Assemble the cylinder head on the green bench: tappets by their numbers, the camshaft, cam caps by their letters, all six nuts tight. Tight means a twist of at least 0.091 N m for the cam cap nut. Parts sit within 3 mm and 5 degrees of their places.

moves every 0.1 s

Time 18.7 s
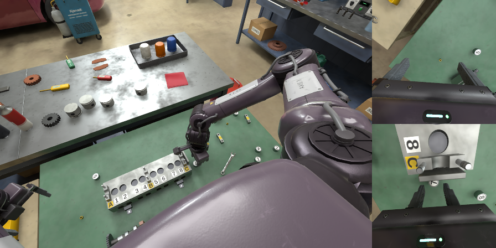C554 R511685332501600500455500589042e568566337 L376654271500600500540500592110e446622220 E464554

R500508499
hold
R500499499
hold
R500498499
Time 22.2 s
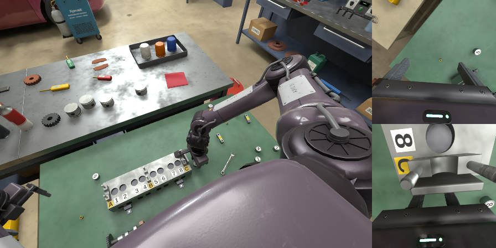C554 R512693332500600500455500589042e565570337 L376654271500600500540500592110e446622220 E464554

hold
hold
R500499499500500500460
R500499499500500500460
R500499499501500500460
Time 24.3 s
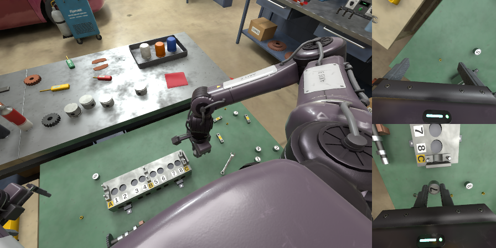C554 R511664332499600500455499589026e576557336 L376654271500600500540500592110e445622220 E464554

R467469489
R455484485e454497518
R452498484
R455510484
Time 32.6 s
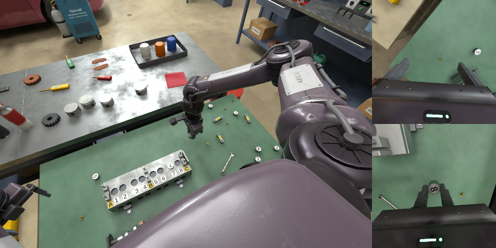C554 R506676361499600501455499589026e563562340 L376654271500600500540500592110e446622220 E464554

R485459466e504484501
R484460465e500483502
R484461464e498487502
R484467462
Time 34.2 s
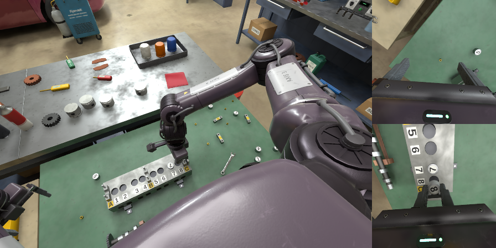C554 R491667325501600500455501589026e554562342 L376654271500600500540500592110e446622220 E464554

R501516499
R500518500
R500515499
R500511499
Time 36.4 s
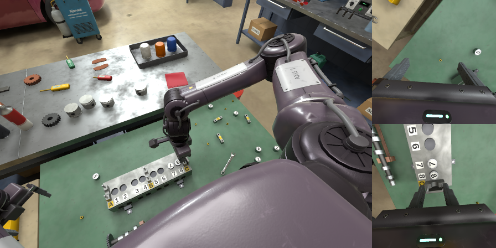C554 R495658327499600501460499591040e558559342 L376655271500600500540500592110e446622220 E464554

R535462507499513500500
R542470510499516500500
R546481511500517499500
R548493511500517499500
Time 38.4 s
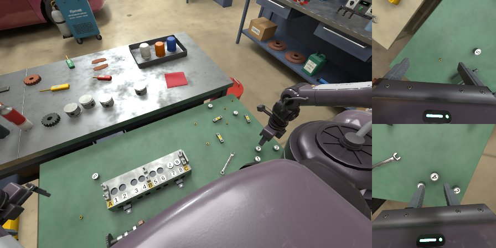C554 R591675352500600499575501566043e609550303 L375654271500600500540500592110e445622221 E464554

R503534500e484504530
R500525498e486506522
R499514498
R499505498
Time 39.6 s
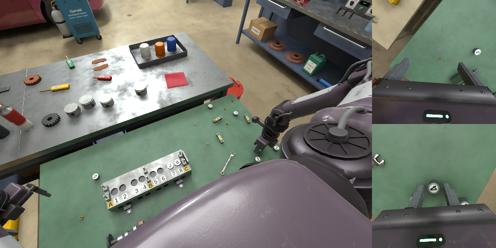C554 R591693352500600500574500567043e599556318 L376654271500600500540500592110e445622220 E464554

hold
hold
R500499499500501500460
R500499499500501500460
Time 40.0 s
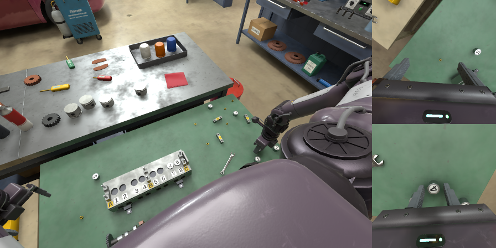C554 R591693352500600500575500566043e599556318 L376654271500600500540500592110e445622220 E464554

R500499499501500500460
hold
hold
R500499499500500500471
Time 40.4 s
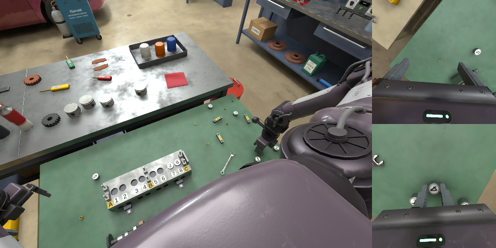C554 R591693352500600500575500566026e599556318 L376654271500600500540500592110e445622220 E464554

hold
hold
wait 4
R499491498
R498481498500499500500
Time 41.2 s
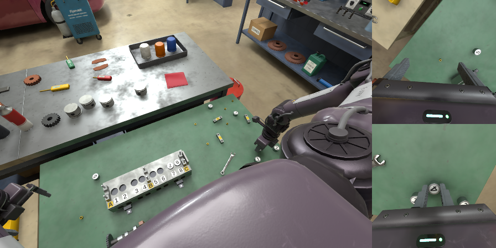C554 R591691352500600500575500566026e600555317 L376655271500600500540500592110e445622220 E464554

R491470496500497500500
R481462493500495499500
R468464489500492500500
R459471486499489500500
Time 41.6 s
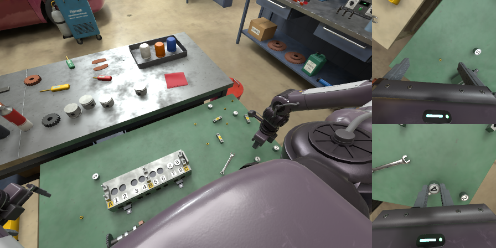C554 R582677350500600501569500572026e607550308 L376654271500600500540500592110e445622221 E464554

R455476485499488500500
R454478485500488500500
R454479485500488500500
R454478484500487500500
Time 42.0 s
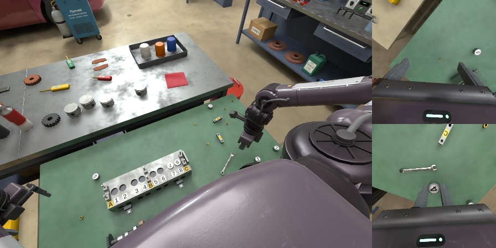C554 R560666342500600500552500585026e607549308 L376654271500600500540500592110e445622220 E464554

R454478484500487500500
R454479484500488500500
R453480485499488500500
R453480485499487500500
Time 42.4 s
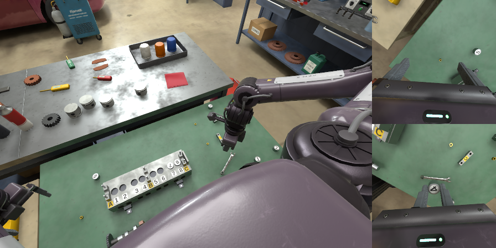C554 R539657336500600500535500594026e602552315 L376654271500600500540500592110e445622221 E464554

R453480484500487500500
R453481484500487500500
R453482484500487500500e464504533
R452484483500487500500e457503533
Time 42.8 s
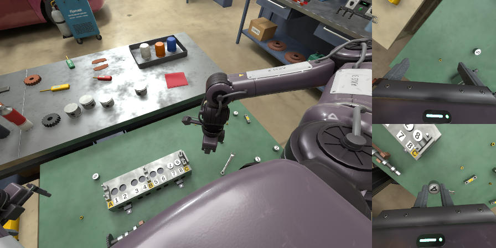C554 R518649329500600500515500599026e589555328 L376655271500600500540500592110e445622220 E464554

R451486484500487500500e451501532
R450489483500487500500e445496530
R450491483500487500500e440485527
R451495483500487501500e439483520
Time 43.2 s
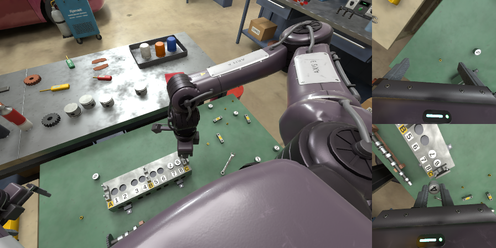C554 R499645322500600500497500600026e565552340 L376654271500600500540500592110e446622220 E464554

R451499483500486501500
R450503483500486500500e437497507
R451506483500487500500e437496501
R451509484500487501500e442498496
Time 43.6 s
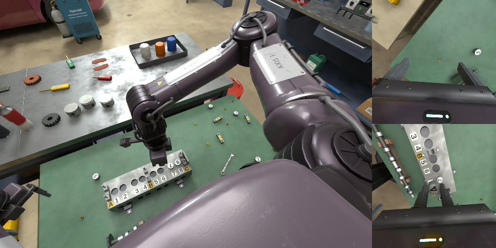C554 R474647314501600500474500596026e538549343 L376654271500600500540500592110e446622220 E464554

R452512484500486501500
R455516485500487501500
R464527487500490500500
R476534491500493500500e472526488
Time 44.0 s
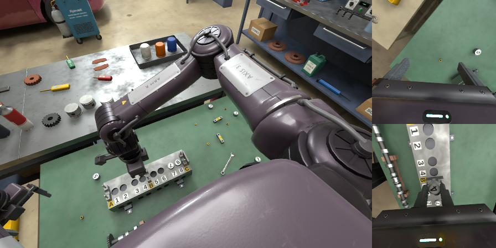C554 R456657308501600500457500590026e516554338 L376655271500600500540500592110e447622220 E464554

R489530496
R498520499500499501500
R501510500
hold
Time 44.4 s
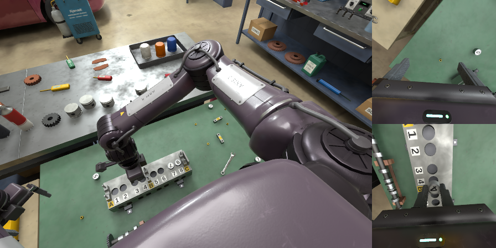C554 R454665307500600500455500589026e512560336 L376655271500600500540500592110e446622220 E464554

hold
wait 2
R502499499
R503499500
hold
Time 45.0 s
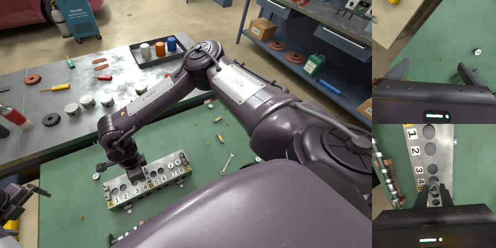C554 R455665307500600500455500589026e513560336 L376655271500600500540500592110e446622220 E464554

hold
hold
R501506499
R502512498
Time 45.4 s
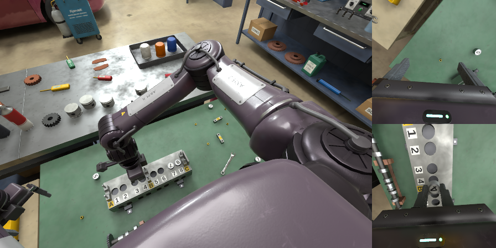C554 R455666308500600500455500589026e512561336 L376655271500600500540500592110e446622220 E464554

R502516498
R501517500
R501515499
R501511499
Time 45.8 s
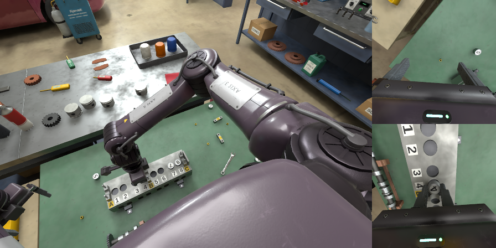C554 R455673307500600500455500589026e511565335 L376655271500600500540500592110e446622220 E464554

R501509499
R501508500
R501504500
hold
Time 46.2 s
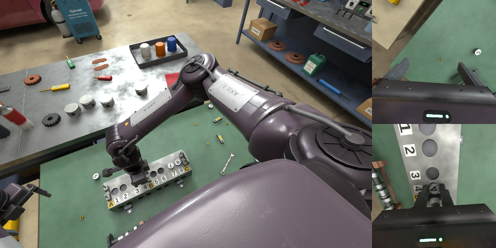C554 R455677307500600500455500589026e511567334 L376655271500600500540500592110e446622220 E464554

hold
R502501500500500500514
hold
hold
hold
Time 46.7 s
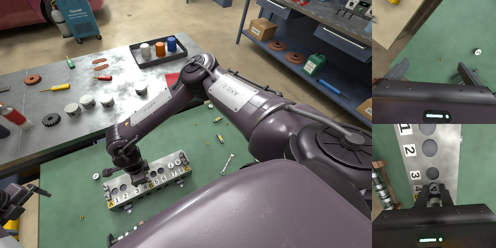C554 R455677307500600500455500589033e511567334 L376655271500600500540500592110e446622221 E464554

hold
hold
R501495499
R501488499
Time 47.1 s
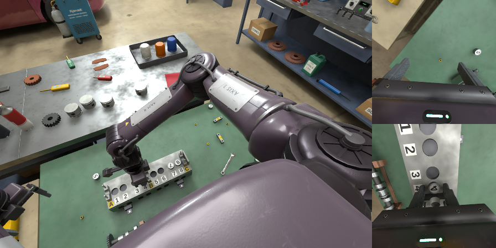C554 R455676307500600500455500589040e511567334 L376655271500600500540500592110e446622220 E464554

R502475500
R505461501500501500500
R514456503500503500500
R527460506500505500500
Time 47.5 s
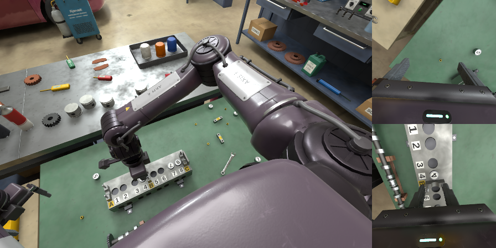C554 R459659308500600500458500591040e516559338 L376655271500600500540500592110e447622220 E464554

R538466509500506500500
R544471511500508500500
R546476512500509500500
R547480512500509499500
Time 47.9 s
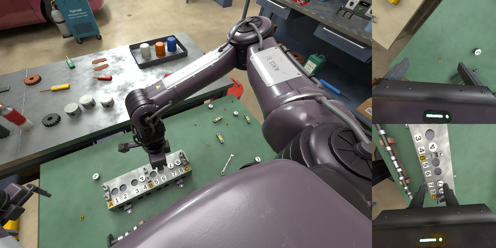C554 R478647314499600500470499595040e536551343 L376655271500600500540500592110e446622220 E464554

R549485512500509499500
R550490512500509500500e556492495 Le497500501
R551495513500509500500
R551498513500509499500
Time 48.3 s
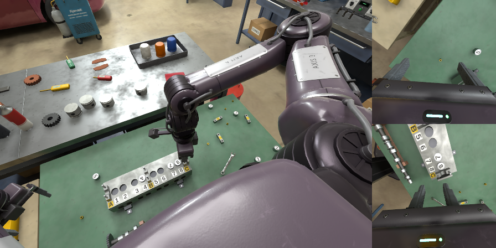C554 R500643320499600500483499599040e562548341 L376655271500600500540500592110e446622220 E464554

R551501513500509499500
R551504513500509500500
R550505513500510500500
R550506512500510499500
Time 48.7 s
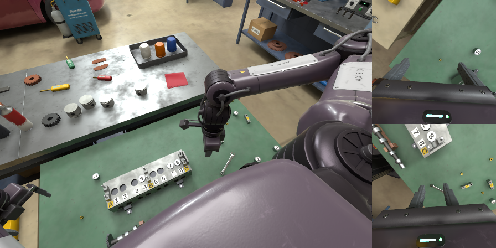C554 R522645327499600500498500600040e589550328 L376654271500600500540500592110e445622220 E464554

R550508513500509499500
R550508513500509500500
R550508512500510500500
R550509512501510500500e525504459
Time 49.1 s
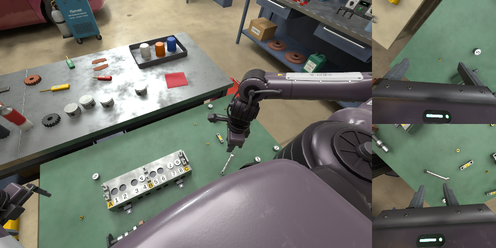C554 R542649332499600500511500599040e606552309 L376654271500600500540500592110e445622221 E464554

R549509513501509499500e519506463 Le498500500
R549509513500509499500e515504468
R548510513500509500500e510501474
R549511512500509500500e507502478
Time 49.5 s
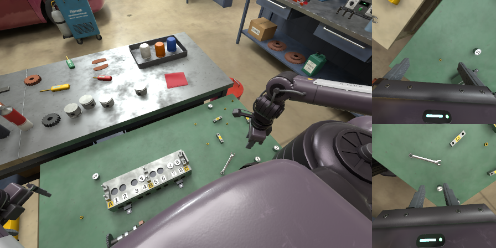C554 R567654340500600500527500596040e614554294 L376654271500600500540500592110e445622221 E464554

R549511512501509500500
R548511512501509500500
R549511512500509499500e501501495
R549511513500509499500e500503499
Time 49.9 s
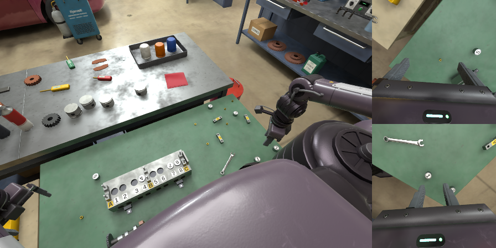C554 R589660346500600500540500592040e615554288 L376655271500600500540500592110e445622221 E464554

R548512512501510500500
R548513511500510500500
R544518511500508500500
R538527510501507499500
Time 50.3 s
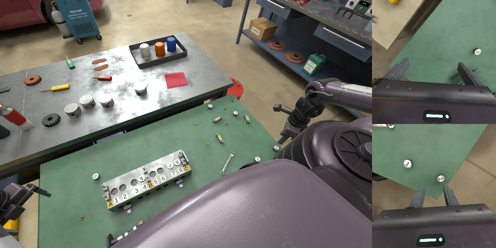C554 R609668352499600500552501585040e614554291 L376655271500600500540500592110e445622221 E464554

R527534507501505499500e489500532
R513537503e484497540
R504533500e482498538
R500524499e483500530
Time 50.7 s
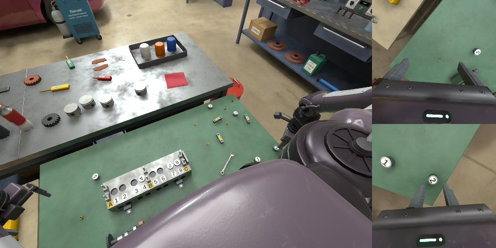C554 R615683354500600500555500584040e608553306 L375655271500600500540500592110e445622220 E464554

R499514497e489501519
hold
R500499498500501500500
hold
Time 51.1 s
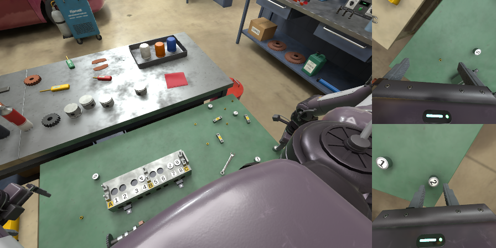C554 R615686354500600500555500583040e605553311 L376654271500600500540500592110e445622220 E464554

hold
R498506500
R497514501
R497516500
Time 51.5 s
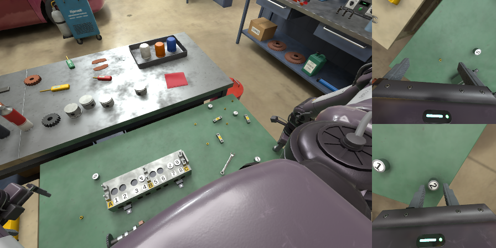C554 R614690354500600500555500583040e602554315 L376655271500600500540500592110e445622220 E464554

R499514499
R500508498
hold
hold
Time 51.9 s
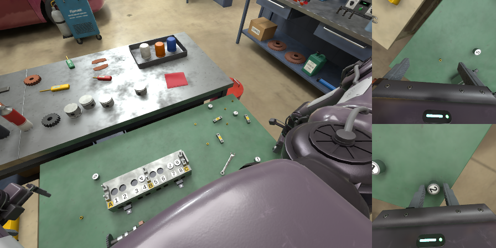C554 R614693354500600500555500583040e598557319 L376654271500600500540500592110e445622220 E464554

R499498499501500500460
hold
hold
R500499499
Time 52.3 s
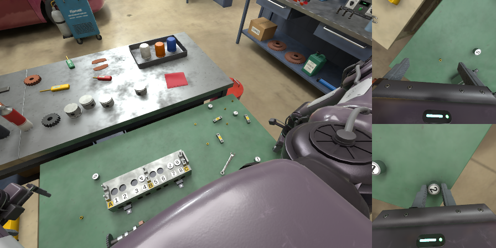C554 R614693354500600500555500583027e598556319 L376655271500600500540500592110e445622220 E464554

hold
hold
hold
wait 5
R495491497500499500500
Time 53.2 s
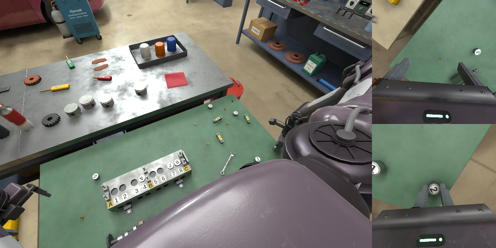C554 R614693354500600500555500584026e598556319 L376655271500600500540500592110e445622220 E464554

R489484495500498500500
R475479491500496500500e517488479
R462477487500494500500e514486481 Le499498499
R454477486500493500500e509487486 Le499501500
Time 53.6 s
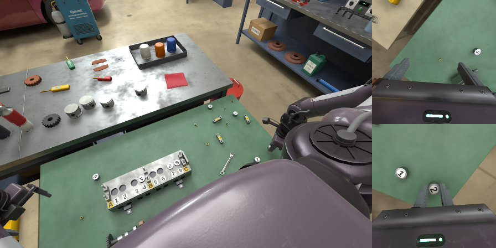C554 R601685350500600500549499587026e605552310 L375655271500600500540500592110e445622220 E464554

R451479484499491500500e507491488
R449479487500491500500
R450480486500492500500
R451481484500492500500
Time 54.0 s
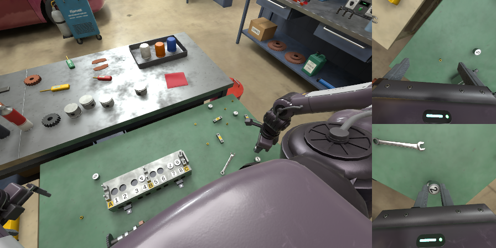C554 R579675343501600500537499593026e609548305 L376655271500600500540500592110e445622220 E464554

R451482484500492501500
R451482484500492501500
R450482484500492500500
R450482484499492500500
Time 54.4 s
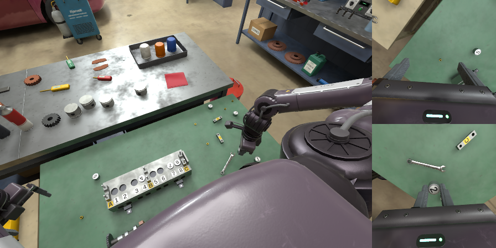C554 R557667336500600501525499597026e607549308 L376655271500600500540500592110e445622220 E464554

R451482484499492500500
R451483484500492500500
R450483484500492500500
R450484484500491500500
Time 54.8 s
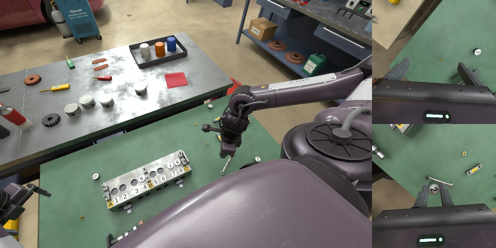C554 R535660329500600500512500599026e600553317 L376655271500600500540500592110e445622220 E464554

R449485484500491500500e467513534
R449486484500492500500e458510536
R450487484500492500500e452506535
R449488483500491500500e447506532
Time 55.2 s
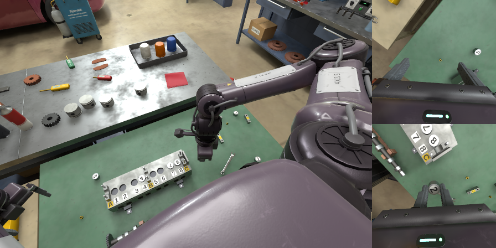C554 R513654322500600500499500600026e583557332 L376654271500600500540500592110e445622220 E464554

R449490483500491500500e443507527
R448493483500491500500e438500524
R447495483500491500500e433490520
R447497483500492501500e433488512
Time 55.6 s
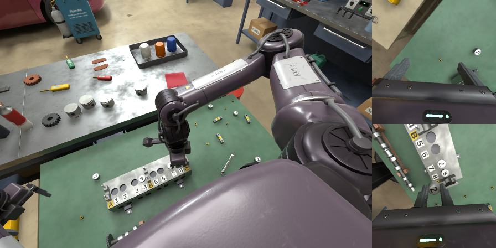C554 R492652316500600500487500599026e555557342 L376655271500600500540500592110e446622220 E464554

R448500483500492501500
R449504483500491500500
R449507483500491500500
R450510484500491501500
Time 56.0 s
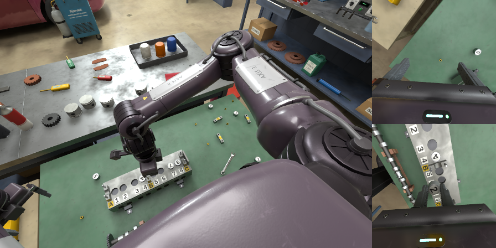C554 R469653308501600500474500596026e528558342 L376655271500600500540500592110e446622220 E464554

R451513484500491501500
R451516484500492501500
R453518485500492501500
R457519487500492500500
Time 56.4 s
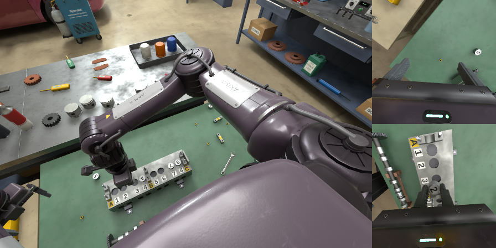C554 R445662301500600500460500592026e507563333 L376655271500600500540500592110e446622220 E464554

R463519488500494500500
R478518493501496501500
R493516497
R500509500
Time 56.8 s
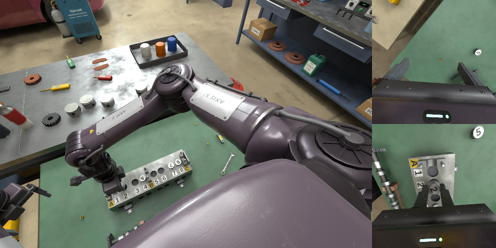C554 R436670298500600501455500589026e497567325 L377655271500600500540500592110e447622220 E464554

hold
hold
hold
hold
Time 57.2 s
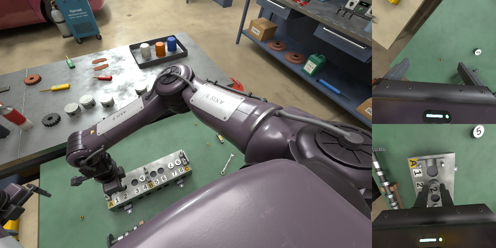C554 R436670298500600501455500589026e497568324 L376655271500600500540500592110e446622220 E464554

hold
R502499500
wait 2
R502499500
hold
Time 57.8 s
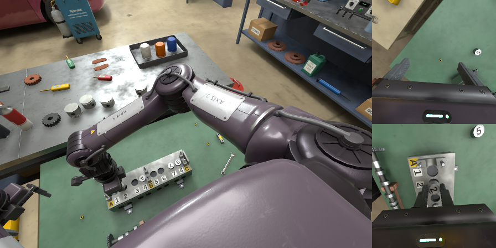C554 R436670298500600501455500589026e497568324 L376655271500600500540500592110e446622220 E464554

hold
R502504500
R503509500
R503511500
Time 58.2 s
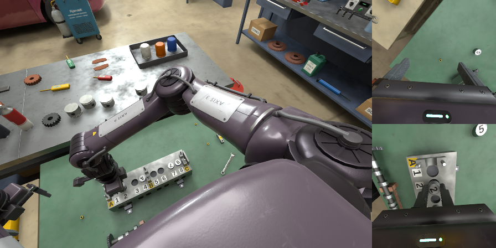C554 R437672298500600500455500589026e497569324 L376655271500600500540500592110e446622220 E464554

R501510500
R501509500
R502509500
R502505500
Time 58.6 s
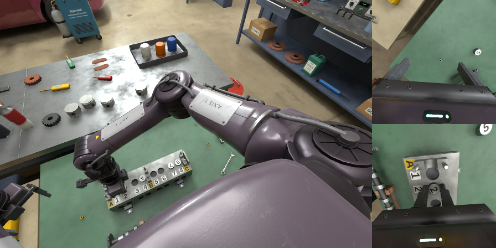C554 R437677298500600500455500589026e497571323 L376655271500600500540500592110e446622220 E464554

hold
hold
R502501500500500500514
hold
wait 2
